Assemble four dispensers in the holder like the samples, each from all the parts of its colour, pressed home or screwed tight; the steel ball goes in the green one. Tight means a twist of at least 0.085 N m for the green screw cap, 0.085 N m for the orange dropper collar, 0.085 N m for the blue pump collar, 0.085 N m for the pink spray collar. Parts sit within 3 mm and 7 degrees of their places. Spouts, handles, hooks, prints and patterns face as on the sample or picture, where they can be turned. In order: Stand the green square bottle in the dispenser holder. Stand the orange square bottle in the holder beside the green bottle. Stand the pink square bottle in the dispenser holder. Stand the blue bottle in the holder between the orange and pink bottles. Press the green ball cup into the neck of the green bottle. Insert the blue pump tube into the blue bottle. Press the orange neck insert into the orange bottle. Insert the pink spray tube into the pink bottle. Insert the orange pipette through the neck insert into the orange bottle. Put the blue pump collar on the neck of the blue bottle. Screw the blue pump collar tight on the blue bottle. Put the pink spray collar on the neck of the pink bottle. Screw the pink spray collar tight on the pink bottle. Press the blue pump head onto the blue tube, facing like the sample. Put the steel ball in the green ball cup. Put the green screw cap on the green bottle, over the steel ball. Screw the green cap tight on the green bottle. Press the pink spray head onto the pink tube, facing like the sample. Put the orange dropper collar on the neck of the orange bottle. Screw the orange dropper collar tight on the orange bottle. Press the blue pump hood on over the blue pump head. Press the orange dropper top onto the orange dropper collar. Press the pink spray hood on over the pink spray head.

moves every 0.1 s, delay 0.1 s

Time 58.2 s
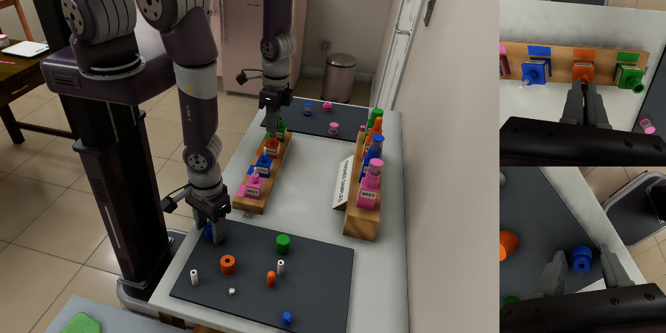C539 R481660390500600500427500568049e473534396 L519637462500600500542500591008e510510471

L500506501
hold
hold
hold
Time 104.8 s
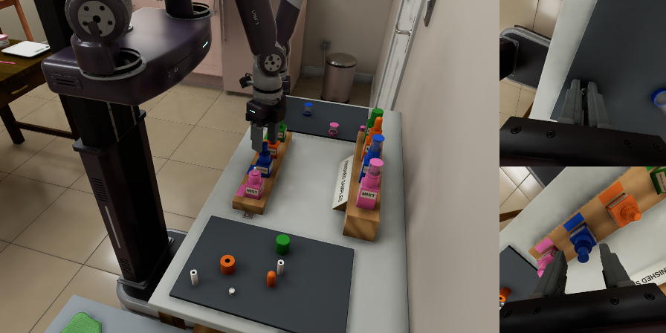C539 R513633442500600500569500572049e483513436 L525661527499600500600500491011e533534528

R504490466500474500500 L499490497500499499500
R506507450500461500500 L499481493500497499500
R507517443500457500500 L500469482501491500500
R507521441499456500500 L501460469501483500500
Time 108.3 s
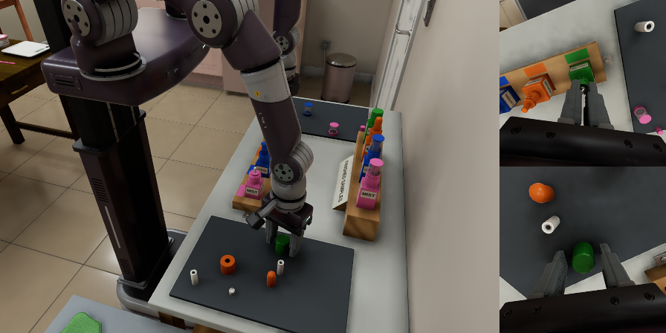C539 R522658379500600500421500561049e491539395 L525640484500600500573500568011e518513488

hold
hold
R499499501500500500471 L500500500500500500524
hold
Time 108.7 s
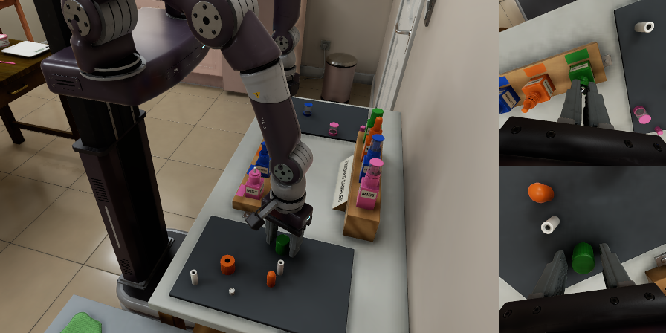C539 R522658379500600500421500561043e491540395 L526640484500600500573500568011e518513488

L499499501
hold
L499495501
L500487501
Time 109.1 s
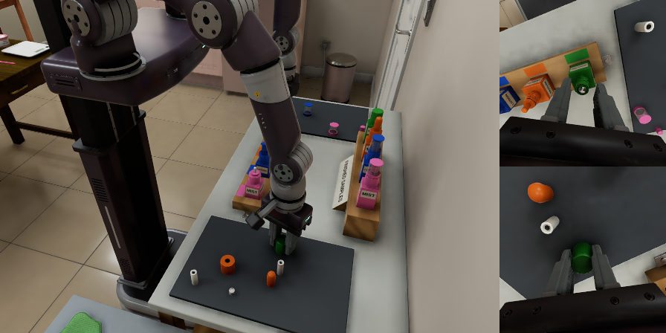C539 R522658379500600500421500561028e491540395 L526639484500600500573500568035e518513488

R499495501500499500500 L510486504500509500500
R499487503500498500500 L528492509500523500500
R500477510500494500500 L543501513500535500500
R501466521500488500500 L552509515500542499500
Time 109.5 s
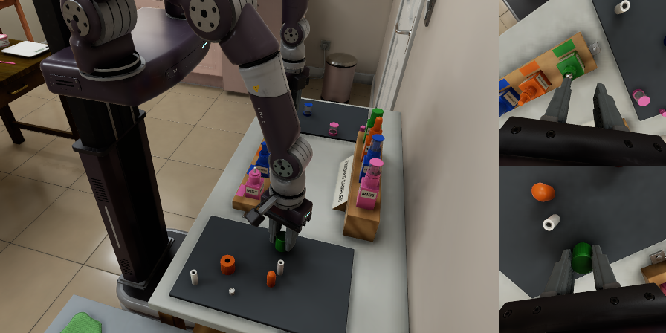C539 R522654380500600500419500559028e491537396 L534635486500600500587500549035e519509491

R501463534500479501500 L556514517500545499500
R501469547500470501500 L557516518500546499500
R501477555501465501500 L557516517500546499500
R501481557501464500500 L556516516500546498500
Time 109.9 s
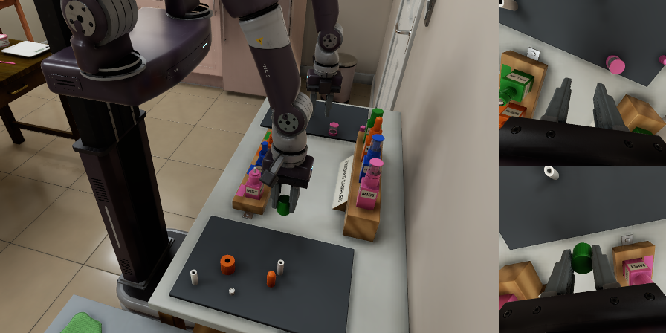C539 R523640397500600499403501526028e490523406 L559642492499600499598501482035e529519499

R501483558501463500500 L556516516500546498500
R501483559501462501500 L556517516501546498500
R501483558501463501500e499494519 L550515514501541498500e517544510
R501484559501462500500 L541513511500534498500
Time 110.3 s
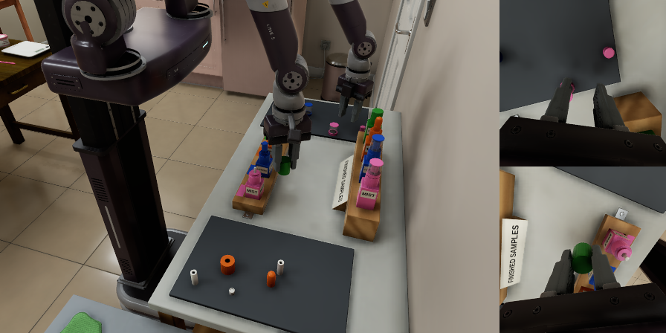C539 R524633422500600499404500470028e489515422 L584649498499600500564500423035e537537505

R501488559501462500500 L527510507500523498500
R501492560501462501500 L515506504500513499500
R501496561501461501500 L506502501500506499500
R501498560502461500500
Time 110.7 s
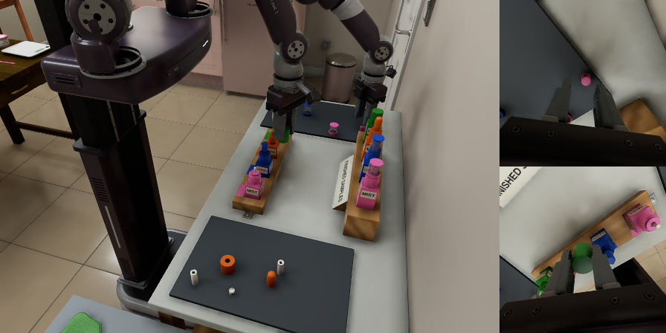C539 R526628448500600499436499423028e487513438 L595653501500600500538500407035e540552508

R502499560502461500500
R502500559501462500500 L499499500
R501503553501466500500
R500507540501474500500
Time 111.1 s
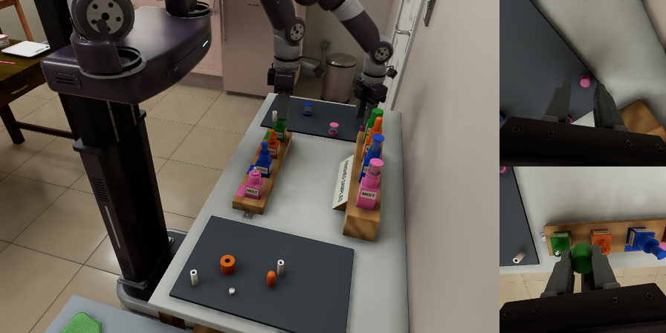C539 R527628475500600499489499401028e487516453 L596653501500600500537500407035e540553508

R500510525501483500500
R499509511501492500500
R499506502
hold
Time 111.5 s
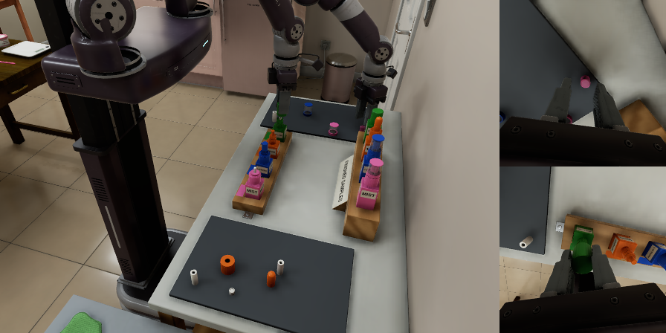C539 R527632484500600500510500401028e488522460 L596653501500600500537500407035e540553508

hold
hold
R499499500
L499498499
R498499498 L498498498
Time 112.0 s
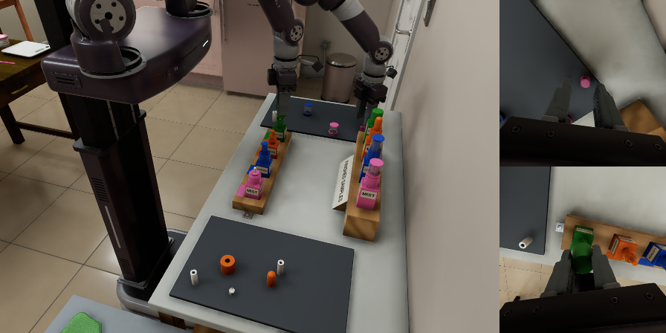C539 R527633484500600500510500401028e488522460 L596653502500600500537500407035e540553508

L498498498
hold
hold
hold
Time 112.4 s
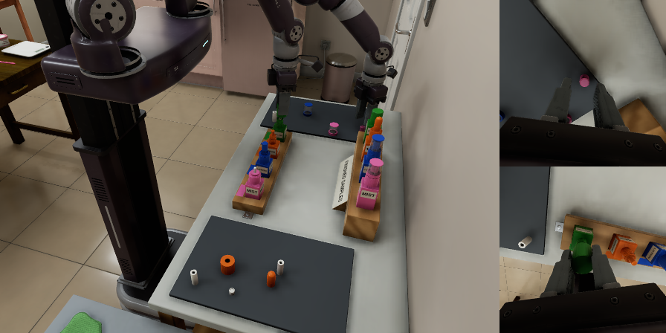C539 R527633484500600500510500401028e488522460 L596653501500600500537500407035e540553508

R497503501
R495508502
R496512501
R498515500
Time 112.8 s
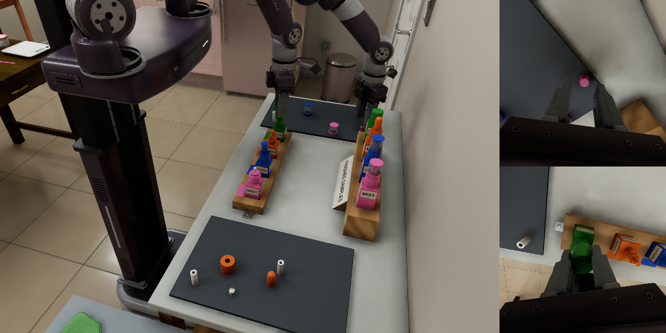C539 R526636484500600500510500401028e488524461 L596653501500600500537500407035e540553508

R499515499
R499513499501502500500
R499507500501511500500
R498503499500523499500
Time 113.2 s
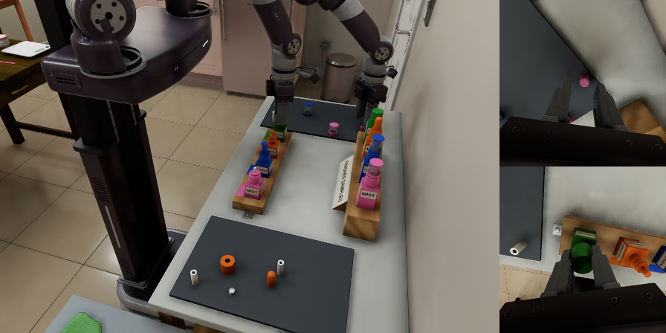C539 R526641484500600500506500400028e490529461 L596653501500600500537500407035e540553508

R498503499500538499500
R499503499500551500500
R499503499500555500500
R499503500499557500500
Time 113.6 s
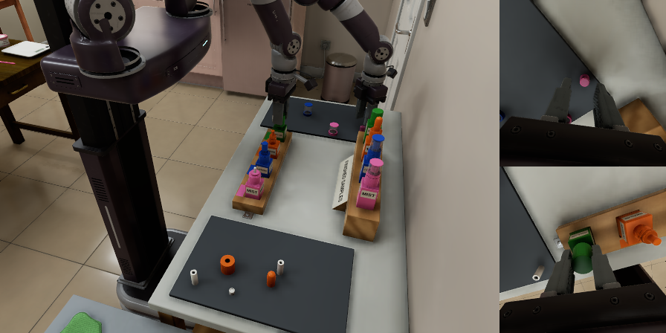C539 R527641484500600501447500416028e490529461 L595653501501600500537500407035e540553508

R499503500499557500500
R499503499499557499500
R499503499500556499500e499505500
R499503499500556500500
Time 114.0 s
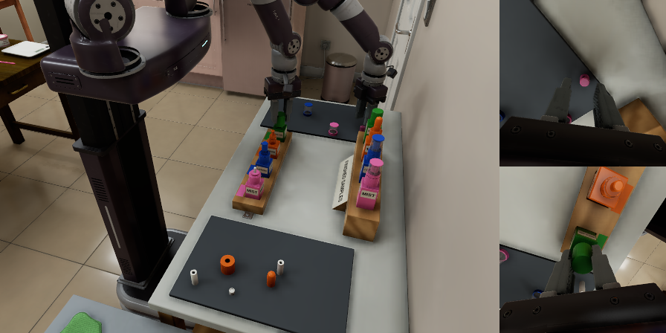C539 R527641484500600500401500486028e490529462 L595653501501600500537500407035e540553508

R499502499500558500500
R499502499500557500500
R499502499499557500500
R499502499499557500500
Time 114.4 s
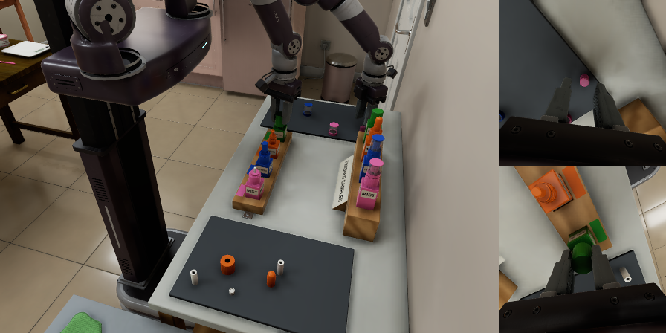C539 R527642484500600500425500566028e490529461 L595653501500600500537500407035e540553508

R499502498500557499500
R498502498500557499500
R498502499500557500500
R498502499500557500500
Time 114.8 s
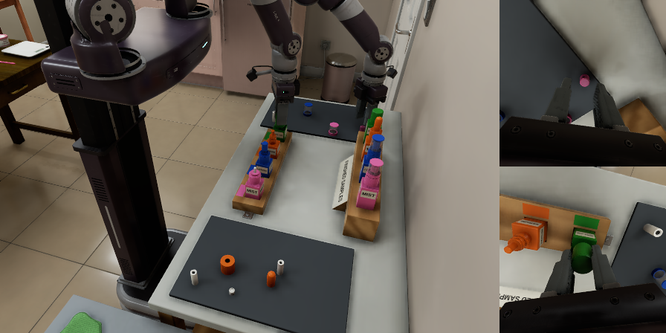C539 R527642484500600500502500600028e490529461 L595653501500600500537500407035e540553508

R498502499500557500500
R498502499500555500500e499505498 Le499501500
R498502499500546500500
R498502499500536500500
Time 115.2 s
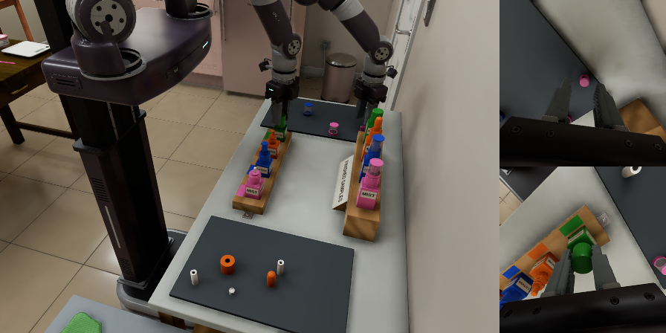C539 R527642484500600500575500566028e490529461 L596653501501600500537500407035e540553508

R498502499500520501500
R498502499500507501500
hold
R498502499500500500500
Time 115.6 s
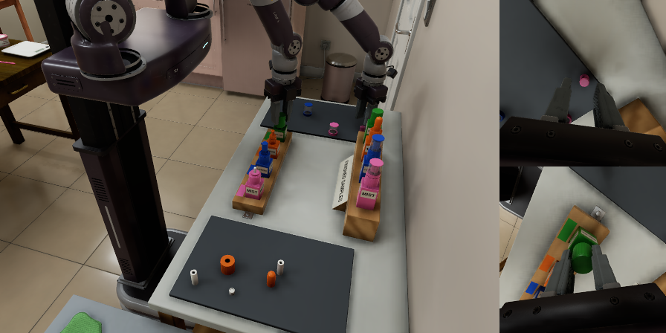C539 R527642484500600500590500544028e490530461 L595653501500600500537500407035e540553508

hold
R498502499500500500514
hold
hold
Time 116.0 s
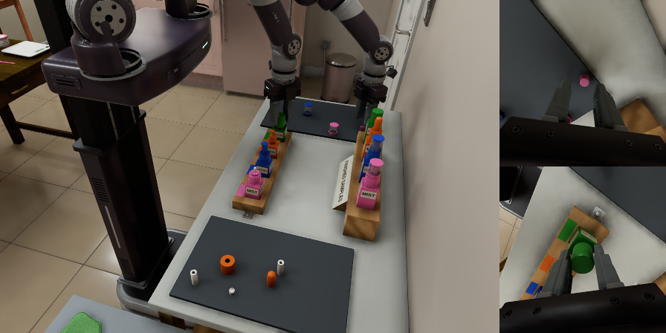C539 R526642484500600500590500545042e490530461 L595653501500600500537500407035e540553508

hold
R498498499500498500500
R498498499500489500500
R499499499500477500500
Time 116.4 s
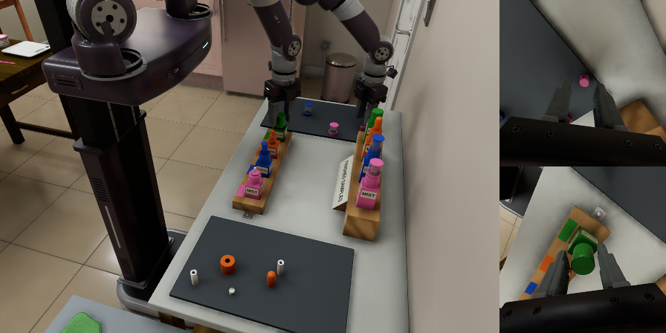C539 R526642484500600500588500548042e490530461 L596653501500600500537500407035e540553508

R500499499501462500500
R500499499501450500500
R499499500500445500500
R499499500500444500500
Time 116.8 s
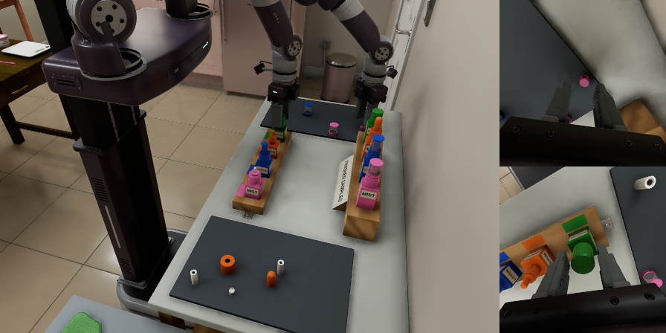C539 R527642484500600500542500591042e490530461 L596653501500600500537500407035e540553508

R499499499500444500500
R499499499500443500500
R499499500500444500500
R498499500500444500500
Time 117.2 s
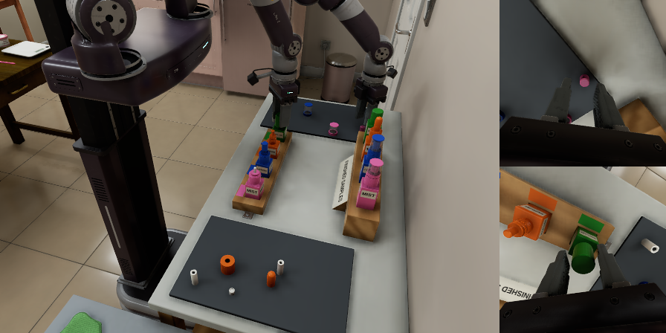C539 R527642484500600500459500591042e490530461 L596653501500600500537500407035e540553508

R498499499500443500500
R499499499500444500500
R499499500500444500500
R498499500500444500500
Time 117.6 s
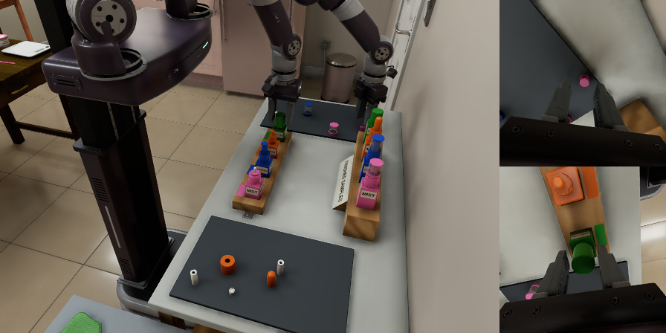C539 R527642484500600500404500527042e490529462 L596653501500600500537500407035e540553508

R498499499500444500500
R499499499500444500500e499503498 Le499502500
R499499499500444500500
R498499499500444500500
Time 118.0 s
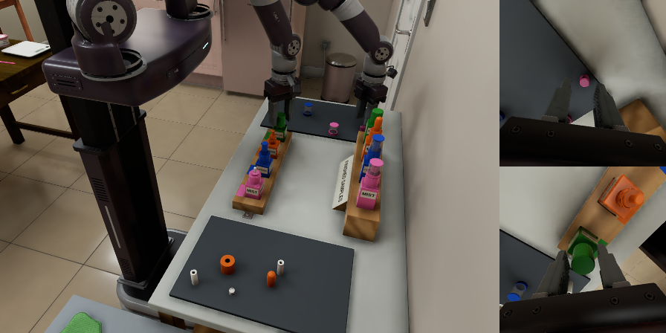C539 R527642484500600500417500444042e490530461 L596653501501600500537500407035e540553508

R498499500501444500500
R499500500501445500500
R499500499500455500500
R498499499500466500500
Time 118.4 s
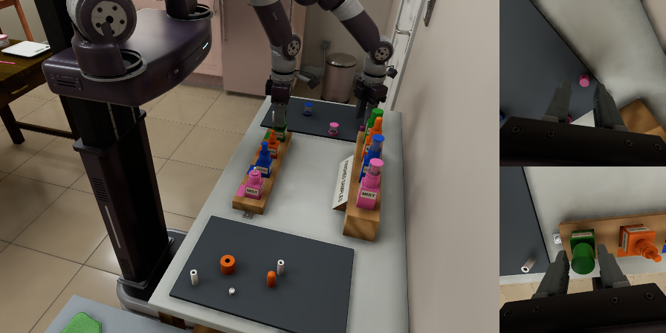C539 R527642484500600500486501401042e490529461 L596653501500600500537500407035e540553508

R498499499500481500500
R499499499500494500500
hold
hold
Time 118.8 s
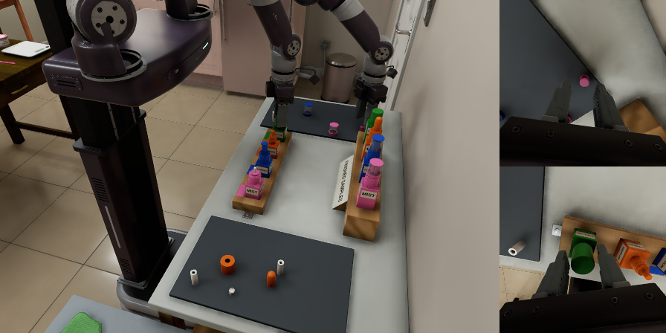C539 R527642484500600500510500401042e490529461 L596653501500600500537500407035e540553508

R498499499500500500480
hold
hold
hold
R499499500500502500500
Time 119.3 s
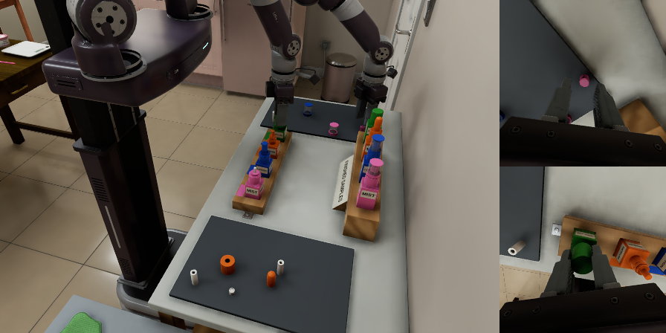C539 R526642484500600500510500401029e490529461 L596653501500600500537500407035e540553508

R499499500500511500500
R499499499500523499490
R499499499500538499500
R499499500500550500500
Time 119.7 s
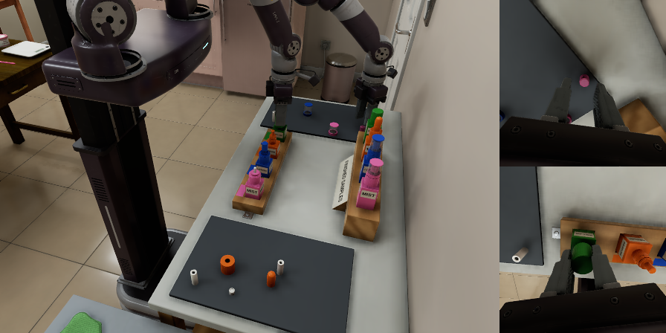C539 R526642484500600500492500400029e490529461 L596653501500600500537500407035e540553508

R499500499500555500500
R499500499500556499500
R499500499500557499500
R499500499499556500500
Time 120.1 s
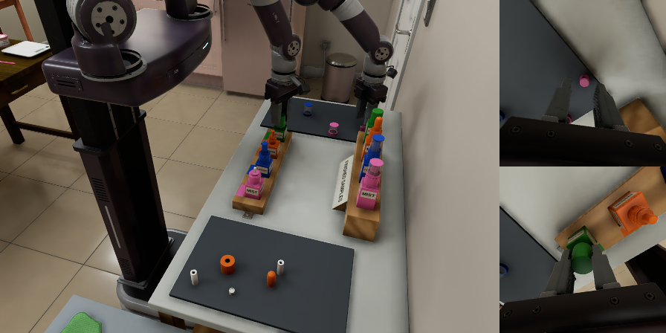C539 R526642484500600500422500437029e490529461 L596653501500600500537500407035e540553508

R499500499499556500500
R499500499499557500500
R499500499499556500500
R498500499499556500500
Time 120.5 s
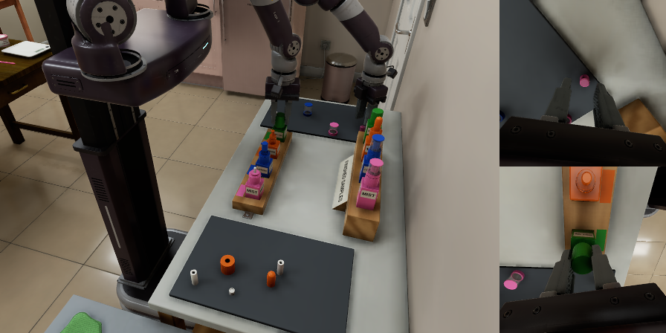C539 R527642484500600500402500519029e490529462 L596653501500600500537500407035e540553508

R498500499500556499500
R498500498500556500500
R498500499500556500500
R498500499499556500500
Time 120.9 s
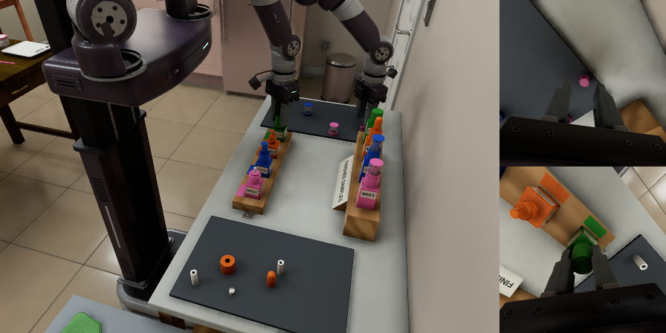C539 R527643484500600500451500587029e491529462 L596653501500600500537500407035e540553508

R498500499500557501500
R498500499500557501500
R498500499500556500500
R498500500500555500500
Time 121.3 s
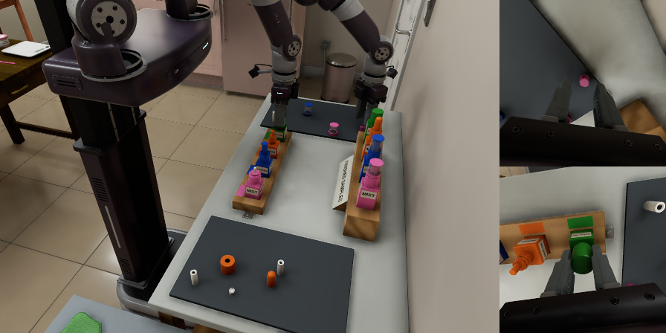C539 R527643484500600500535500594029e491529462 L596653501500600500537500407035e540553508

R498500500500546500500
R498500500500534501500
R498500500501519501500
hold
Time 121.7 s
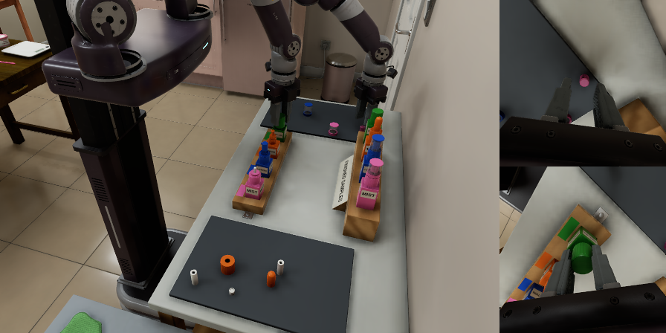C539 R527643484500600499587500549029e491529462 L596653501500600500537500407035e540553508

hold
R498500500500500500513
hold
hold
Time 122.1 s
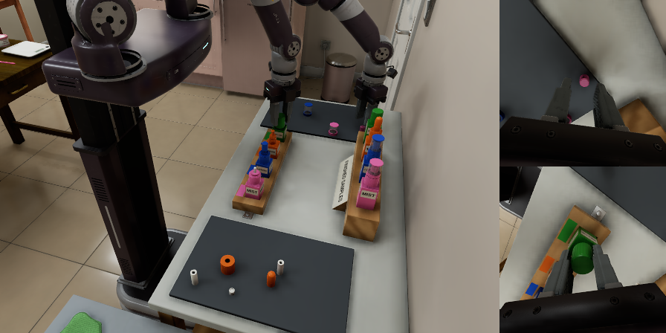C539 R526643484500600500590500544042e491529462 L596653501500600500537500407035e540553508

hold
R499499499501498500500
R499499499500489500500
R499499499500477500500
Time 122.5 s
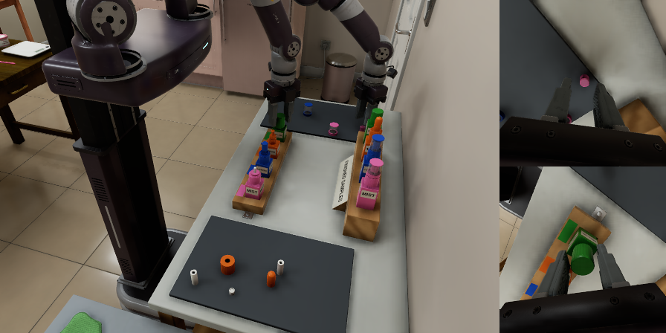C539 R526643484500600500589500545042e491529462 L596653501500600500537500407035e540553508

R499499500500462500500
R499499500500450500500
R499499499500444501500
R499498499500443501500
